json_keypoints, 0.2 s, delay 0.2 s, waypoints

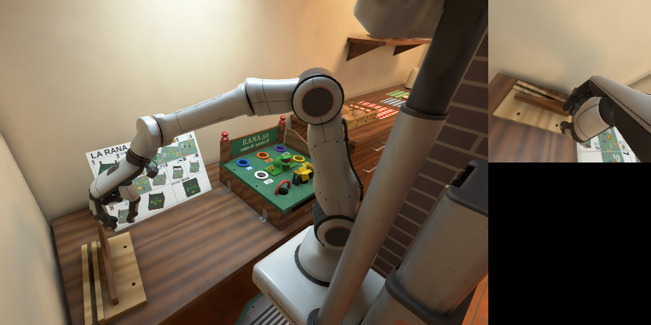R 477 455 170, -2 -1 -100, 36 93 -2, 24, tips 21 44 176, 34 89 178, 9 89 177, -14 57 94, -31 55 84. Base. Camera -142 527 705, 64 -56 -52, -63 -77 5
{"arm": {"points": [478.7, 456.7, 289.9, 468.9, 434.3, 170.4, 484.6, 475.6, 169.5], "thumb": [21.0, 43.5, 176.4], "index": [34.1, 89.0, 177.5], "middle": [9.0, 89.1, 177.3], "ring": [-14.0, 56.8, 94.0], "little": [-30.5, 55.2, 84.3]}, "base": [0.0, 0.0, 0.000]}

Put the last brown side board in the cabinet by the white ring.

{"arm": {"points": [462.8, 518.1, 272.0, 458.3, 497.3, 151.9, 465.3, 540.4, 152.1], "thumb": [21.1, 43.3, 176.1], "ring": [-14.1, 56.8, 93.4], "little": [-30.3, 55.1, 84.3]}, "base": [-0.3, 0.0, 0.000]}
